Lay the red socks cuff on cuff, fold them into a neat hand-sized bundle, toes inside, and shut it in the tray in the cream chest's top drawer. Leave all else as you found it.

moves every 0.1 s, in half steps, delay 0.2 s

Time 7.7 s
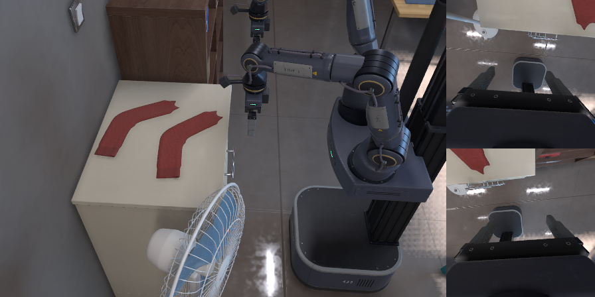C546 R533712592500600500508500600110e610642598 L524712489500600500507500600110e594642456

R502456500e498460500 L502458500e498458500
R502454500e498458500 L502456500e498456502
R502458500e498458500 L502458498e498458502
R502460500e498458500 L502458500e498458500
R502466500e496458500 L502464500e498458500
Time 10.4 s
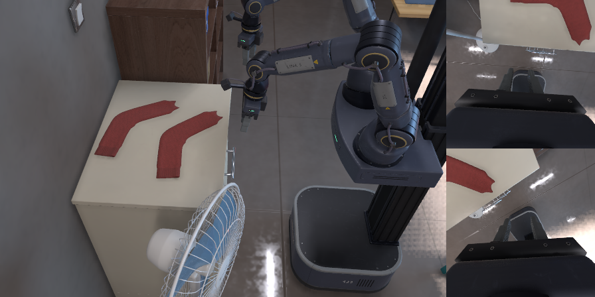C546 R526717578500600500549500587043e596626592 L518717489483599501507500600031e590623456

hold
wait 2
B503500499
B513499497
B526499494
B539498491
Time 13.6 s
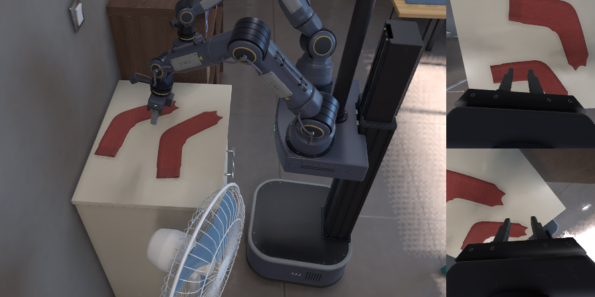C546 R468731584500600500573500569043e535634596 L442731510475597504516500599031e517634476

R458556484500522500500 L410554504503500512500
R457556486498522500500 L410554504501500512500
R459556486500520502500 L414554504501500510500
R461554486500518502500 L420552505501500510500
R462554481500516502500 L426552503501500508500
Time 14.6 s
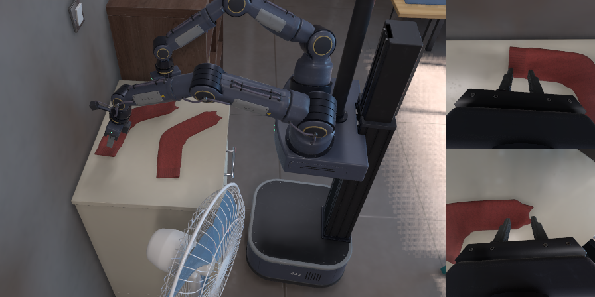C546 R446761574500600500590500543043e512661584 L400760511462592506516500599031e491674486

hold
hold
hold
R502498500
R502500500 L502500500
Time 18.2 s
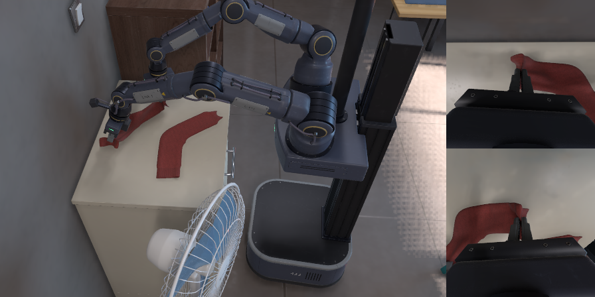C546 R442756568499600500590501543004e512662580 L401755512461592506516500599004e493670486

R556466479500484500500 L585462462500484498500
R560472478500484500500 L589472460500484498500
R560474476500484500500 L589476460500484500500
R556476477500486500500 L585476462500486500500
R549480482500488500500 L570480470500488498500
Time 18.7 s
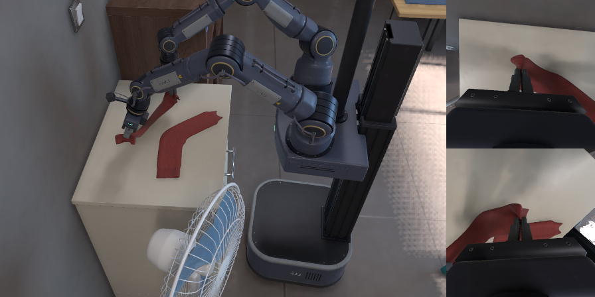C546 R455744563500600500585500552004e521646580 L420743503461592502505500600004e506646481

R537486487500490498500 L554486475500490498500
R520492494 L529492487
hold
hold
hold
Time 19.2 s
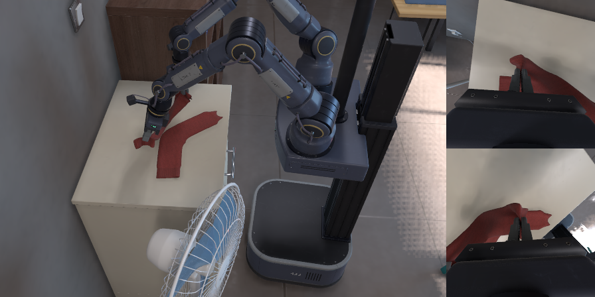C546 R465740559500600500580500560004e528639580 L436739496461592498496500600004e516634479

hold
hold
hold
hold
hold
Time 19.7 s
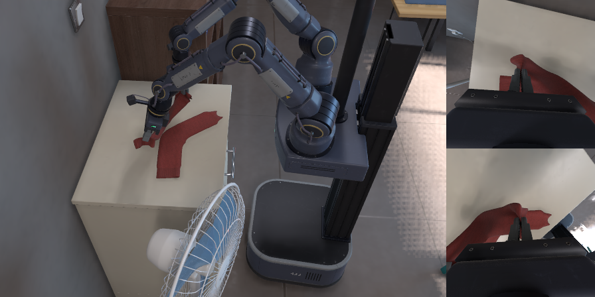C546 R465740559500600500580500560004e528639580 L436739496461592498496500600004e516634479

hold
R514512495 L514510495
R529526487500500502500 L527526488
R544542480 L542542480500498502500
R554554477 L552554475498498502500
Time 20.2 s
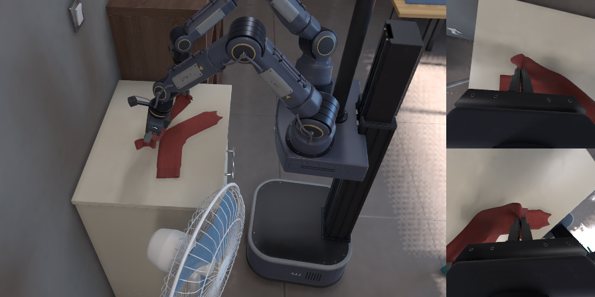C546 R467742558500600500580500560004e528638580 L438741495461592498496500600004e517634479

R556562477 L556560475498500502500
R552560477 L552560477
R544558480 L544558480
R537556485 L535556483
R525550490 L525550490
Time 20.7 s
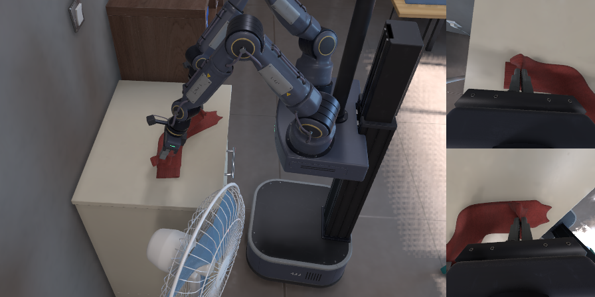C546 R480757552500600500580500560004e528639575 L451756489460592498495501600004e516635484

R514538495 L514540495
R506528499 L508530499
R504520500 L506522499
R504510502 L504510500
R504502502500500502507 L504502498500500500510
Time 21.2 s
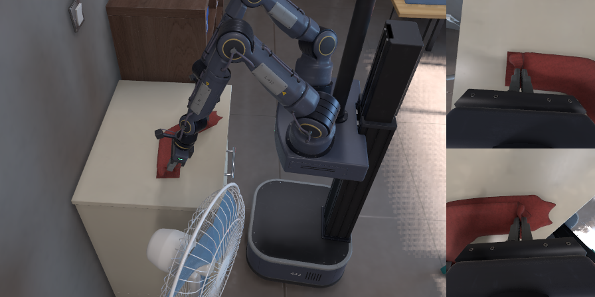C546 R484768550500600500580500560004e524644570 L455767487460592497495501600004e510641491

R504500504 L504502496500500500506
R506500503500500500519 L502502496500500500513
R509500505 L501502494
R509500505500500500512 L501502494500500500513
R509498507 L503502492
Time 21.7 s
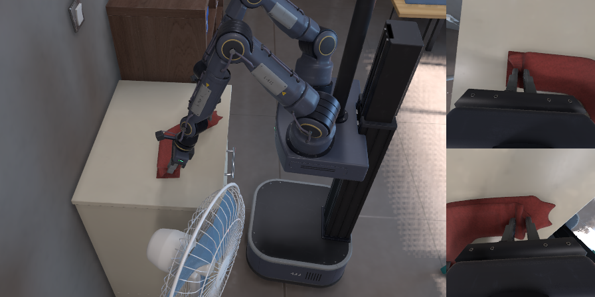C546 R485769551499600500580501560023e524644570 L455768486460591498495500600013e509642491

R509498505500500500511 L503500494500500498512
R511500505 L503502494
R511500507 L501502494
R511498507 L503500494
R509498507 L503502492
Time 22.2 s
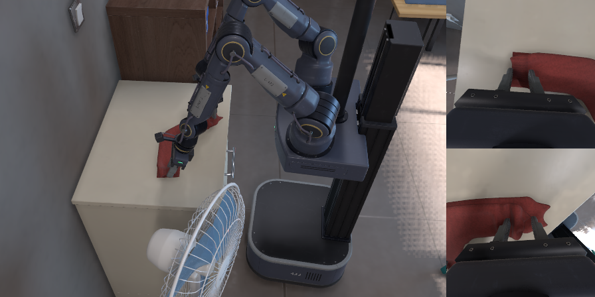C546 R487769552499600500580501560045e524643571 L455768484460592498495500600033e509642489

hold
R504500502
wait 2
R502496500500500500497
R500484500500500500496
R494472499500500500508
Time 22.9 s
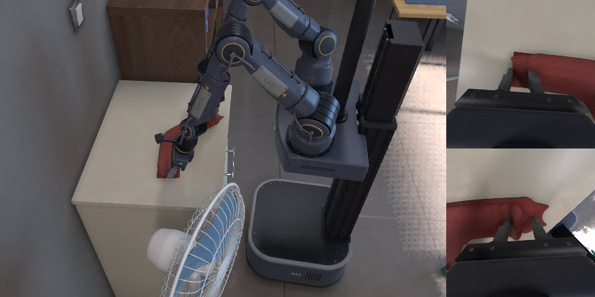C546 R489769553499600500580501560045e525643571 L455768483460592498495500600033e509642487

R479476494
R467490491
R475510494
R492522497
R500518498
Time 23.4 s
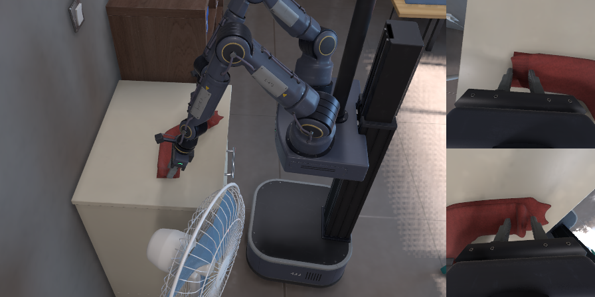C546 R484765552499600500580501560043e525642572 L455768483460592498495500600033e509642487

R502510500
R502504502
R502504502500500500490
R500504500
R500504498500500500490
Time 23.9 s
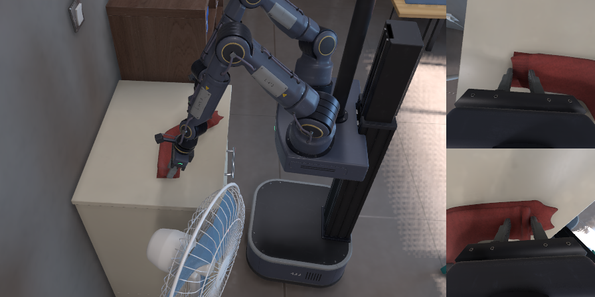C546 R483769552499600500580501560043e523645571 L455768483460592498495500600033e509642487

R498504496
R495504494500500500490
R493504493500500500490
R493504493500500500490
R493504493500500500490
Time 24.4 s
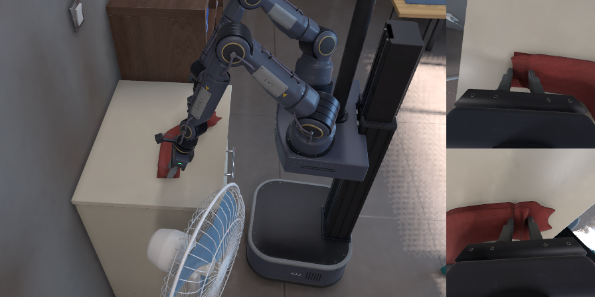C546 R482769551499600500580500560030e522646570 L455768483460592498495500600033e509642487

R493504493500500502490
R493504493500500502493
R493504495
R496504496
hold
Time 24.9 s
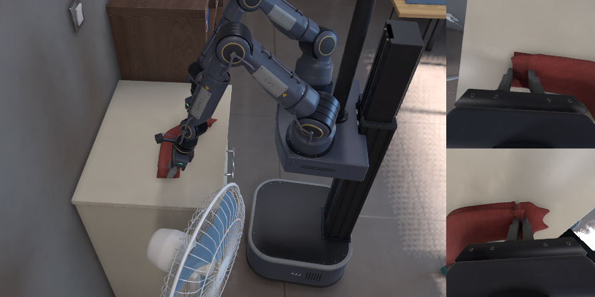C546 R480769549499600501580501560007e522647569 L455768483460592498495500600033e509642487

R502504500500500500497
hold
R502502500 L502498498
R498488496500498500500 L502488498
R493472493500496500500 L502476498
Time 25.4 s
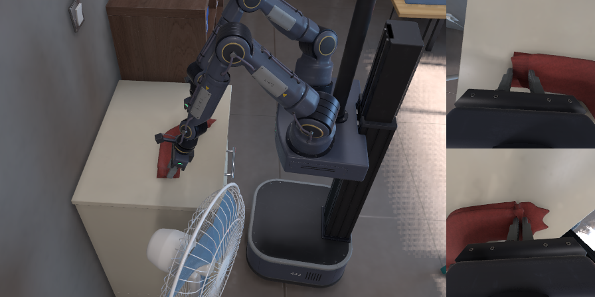C546 R479769549499600501580501560006e522647569 L455768483460592498495500600033e509642487

R485450485500490500500 L504458496
R476434478500486500500 L509446489500500498503
R465428469500480500500 L525442468501500488500
R456436462500474502500 L539446444500500476505
R453446452500468502500 L546448428501500470500
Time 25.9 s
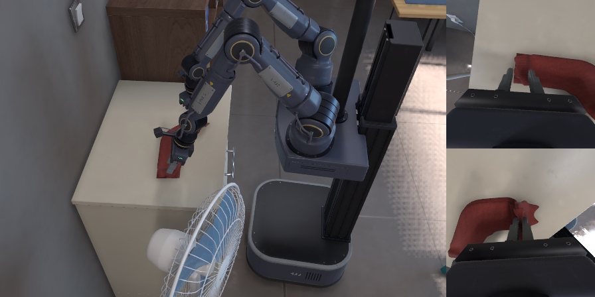C546 R475758545499600500575500566006e524644570 L456759481462592498495500600034e514636482

R455452446500464500500 L551448423501500468503
R461462441500464500500 L551450425501500468500
R462472437500464502500 L550452429501500468500
R466486435500464502500 L543460440501500472500
R472498434500464502500 L530472459502500480500
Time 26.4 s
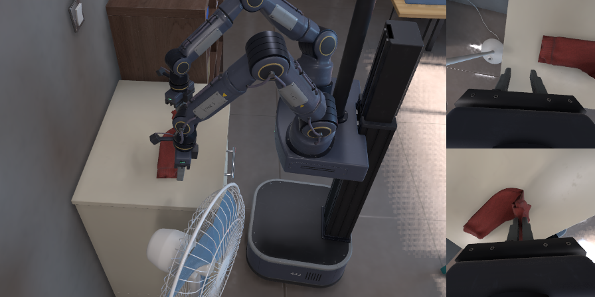C546 R463745531498600500552501586006e523646567 L469745462488599498495501600041e528630456

R478510432500464502500 L518486478
R482520429500464502500 L507494493
R484528435498466502500
R488536439498466502500
R495546446500470502500
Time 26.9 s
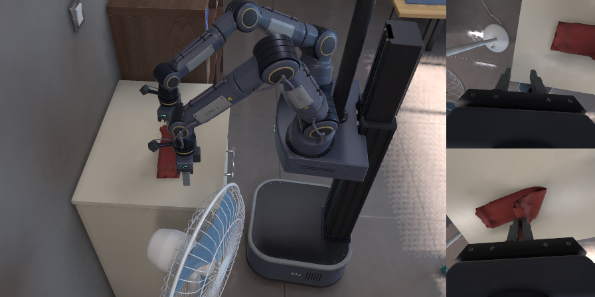C546 R456747512497600500521500598006e518658556 L474741455500600500495500600041e532629452

R500554454500476502500
R501558464500482502500
R501556472500486500500
R502542482498492500500
R503526492498496502522
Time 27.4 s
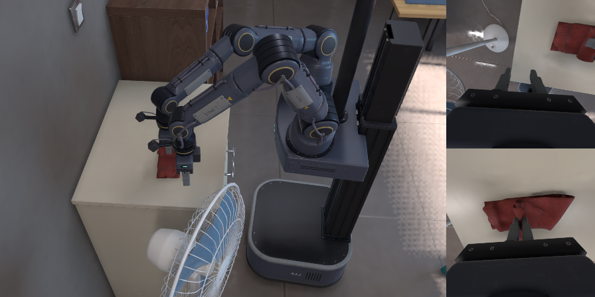C546 R454761500497600500498500600006e515674546 L474741455500600500495500600041e532629452

R502512500
R502502502500500500500
hold
hold
hold
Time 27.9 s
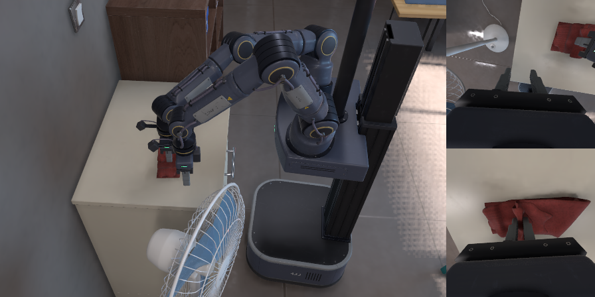C546 R454766498497600499495501600018e514680543 L474741455500600500495500600041e532629452

R504496502
R502482502
R502462504
R507438511500498500500
R516430525500496500500
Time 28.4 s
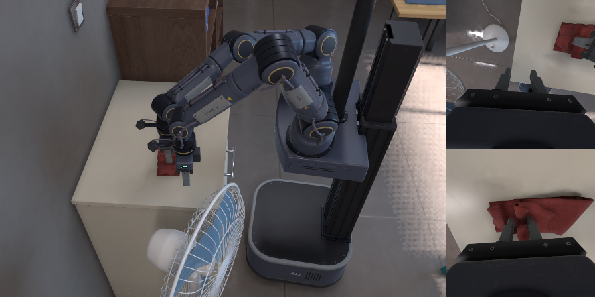C546 R454764498497600499496501600028e515679544 L474741455500600500495500600041e532629452

R531444551500488500500
R543466578500478500500 L501498506
R551480592502474498500e513422581 L496500522
R553484594502476498503 L488502541498500500500
R553486594502476498500 L478506568
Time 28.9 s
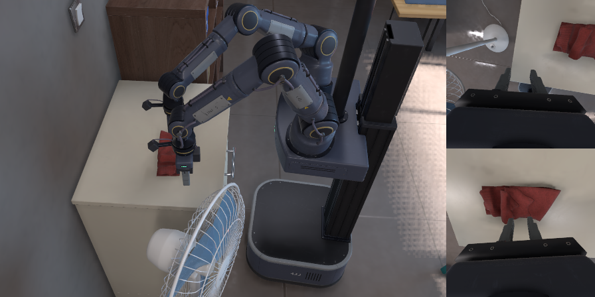C546 R461751510496600499484501599028e517660554 L474741455500600500495500600041e532629452

R551486594500476498500 L472508587496500498500
R553486596500476498500 L469508597
R551486596502476498505 L469506597496500500500
R553486594502474498500 L469508597
R553488592502476498500 L469508597496500500500e456524548
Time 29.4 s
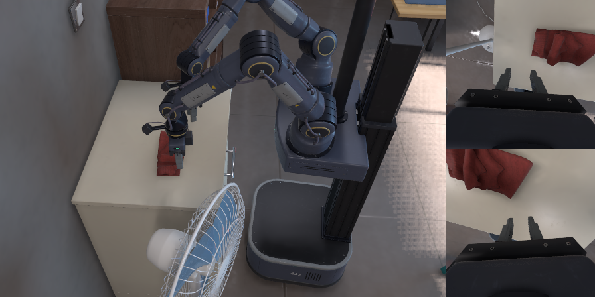C546 R474747535498600499462500593033e524644575 L466743476501600497495503600041e524632460

R551488592502476498500 L471510595e459528552
R551486594502476498500 L472514593498500502500e461530558
R553486594502476498500 L476520589496500500500e463532560
R553486596502476498503 L481526580496500500500
R551486594502476498500 L486534570496500500500
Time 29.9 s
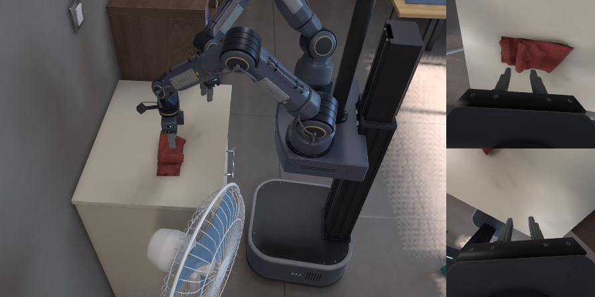C546 R488744560499600499442500582033e534634593 L458746501501600494495506600041e513638474

R548488588500476500500 L490538561496500502500
R543490574500480500500 L491542561496500500500
R531492551502486498500 L491540555496500500500
R516494527 L492534545496502500500
L497522530
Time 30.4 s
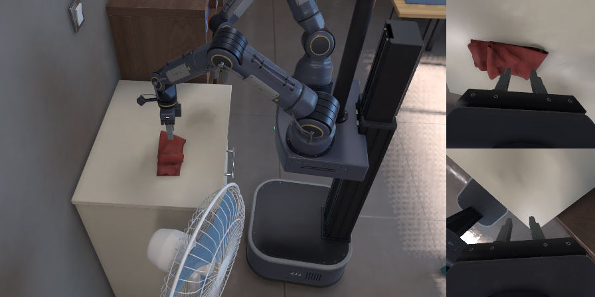C546 R500741582500600500427500568036e549628608 L454756519501599489495511599041e505647489

L500512518
hold
hold
hold
L502506502
L501518512
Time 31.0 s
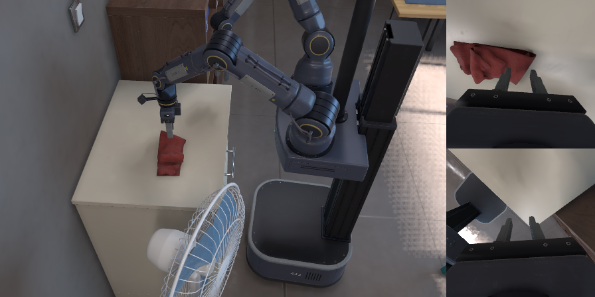C546 R501741584501600500426500567036e551628610 L453761525501599488496512599041e502653496

L501528514500500502500
L501532508
L502532500
L502526498
L502516500
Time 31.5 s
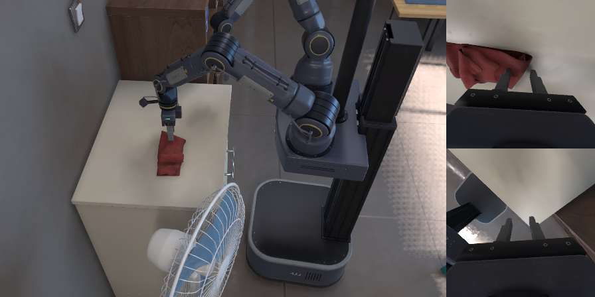C546 R501741584501600500426500567036e551628610 L453767527500599488496512599041e501656499

L502512498
L502508498500500500491
L504506496
L503506494502502500482
L503504490
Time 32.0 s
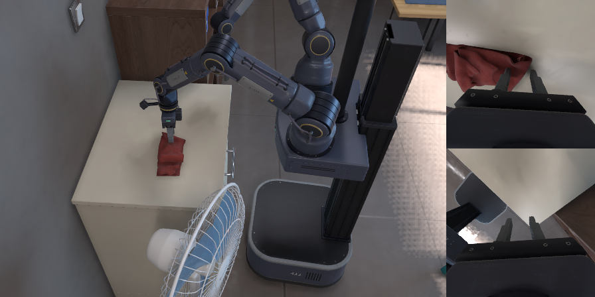C546 R501741584501600500426500567036e551628610 L453769527500599487495513599041e500658500

L503506492502500498490
L503506490
L505506488500500500492
L505504486500500500492
L505506486502500500497
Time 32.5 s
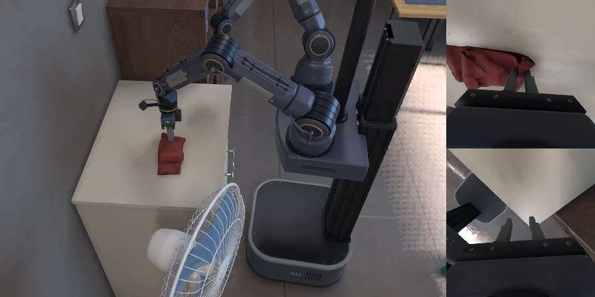C546 R501741584501600500426500567036e551628610 L453768525500599487496513599011e500658498

L505506486
L505506488
L503506492
hold
hold
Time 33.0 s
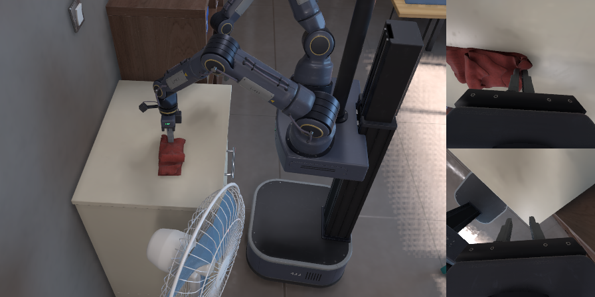C546 R501741584501600500426500567036e551628610 L453768523499599488496512599006e500656496

L505494491
L507480487500500498500
L508462481502500498500
L508446477506500497500
L505440467508500499500
L504446455510500499500
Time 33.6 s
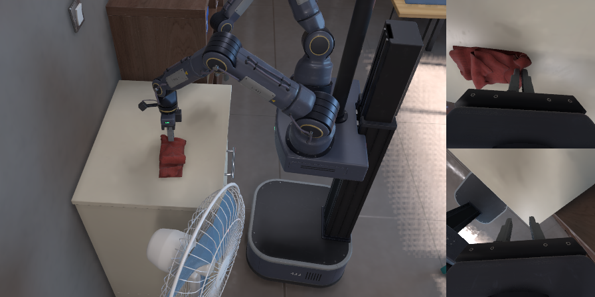C546 R501741584501600500426500567036e551628610 L454763520501599489496511599006e502653494

L503460444512500501500
L504476433510500501500
L506496429506500499500
L504512431504500500500
L504528435
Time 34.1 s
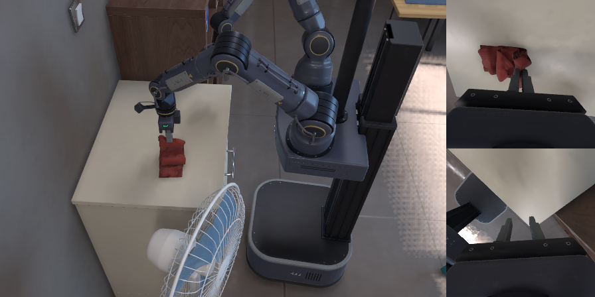C546 R501741584501600500426500567036e551628610 L455752506500600498497502600006e507644479

L503538445
L504544459
L504544476
L503538486
L501526494500500500514
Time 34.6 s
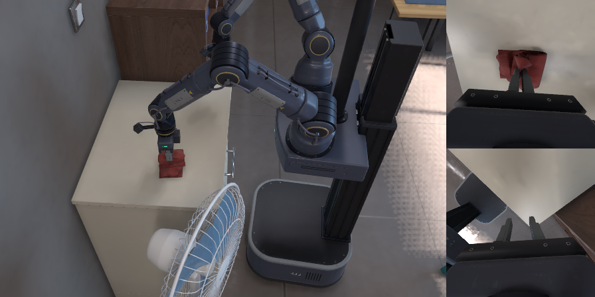C546 R501741584501600500426500567036e551628610 L455761492501600500496500600006e506646471

L502514498
hold
hold
L502504500
hold
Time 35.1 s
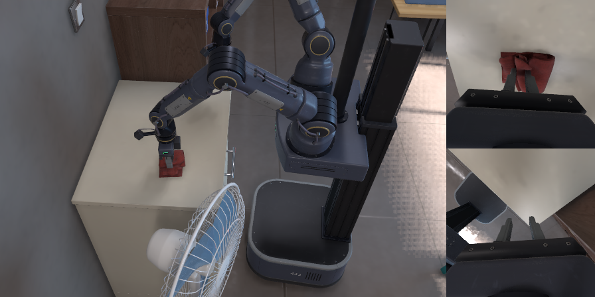C546 R501741584501600500426500567036e551628610 L455765491500600500496500600019e504649470

L502504500500500500513
L502502498
L504500496498500500504
L505498488
L504496482
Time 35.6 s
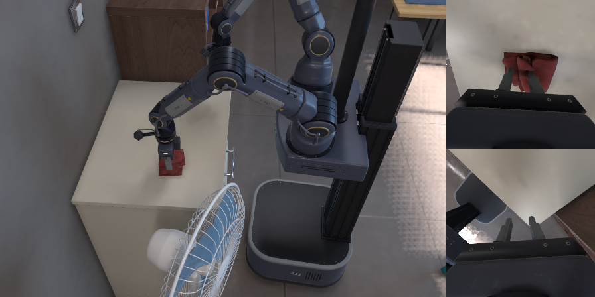C546 R501741584501600500426500567036e551628610 L455765490500600500496500600036e504649470

L503496472
L503492468500498500509
L503482470
L504472476498498500508
L501464490498486500500
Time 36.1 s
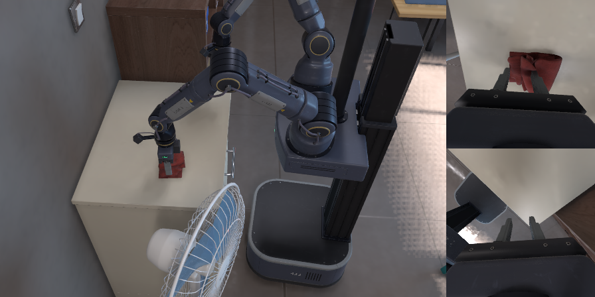C546 R501741584501600500426500567036e551628610 L455764484500600500496500600045e505648467

L500462504500472500508
L501460510500466500500
L501460512500466498509
L501460512500464500500
L499464510500466500500
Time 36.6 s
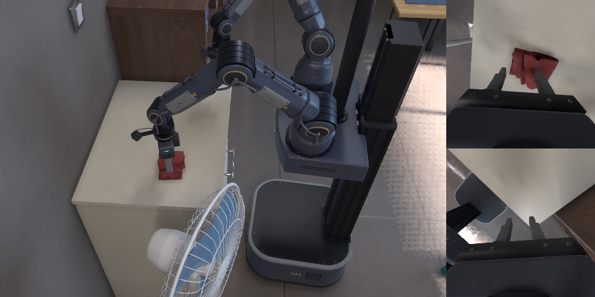C546 R501741584501600500426500567036e551628610 L455755483500600500477501597068e510643467

L501478506500480500500
hold
L502498500
L502498500500500500500
hold
B493504496
B482511489
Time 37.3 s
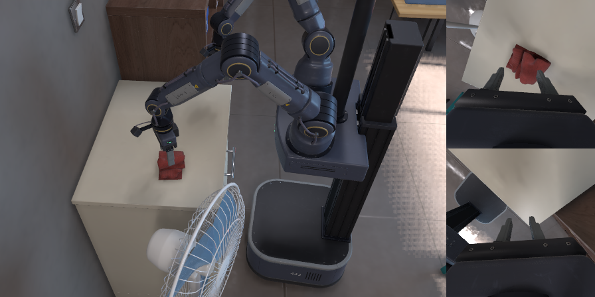C546 R501741584501600500426500567036e551628610 L455749485501600500458501591071e512639469

B470518482
B460524476
B453528472
B449531470
B449531470
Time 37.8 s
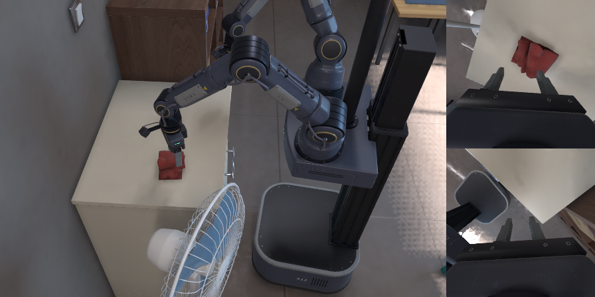C546 R514741580501600500429500570036e565628603 L463748483501600499463501593071e520639464

B454528473
B461524476
B472517483
B484510490
hold
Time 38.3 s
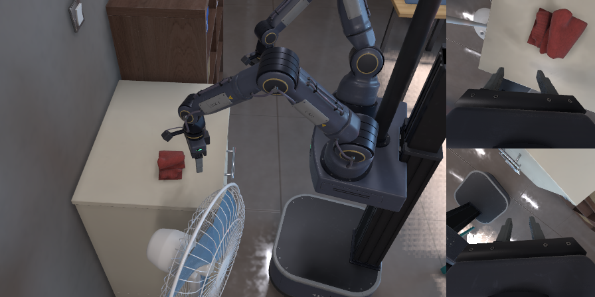C546 R541741568501600500437500577036e594628586 L481748477501600500472500596071e535639453

hold
hold
hold
hold
hold
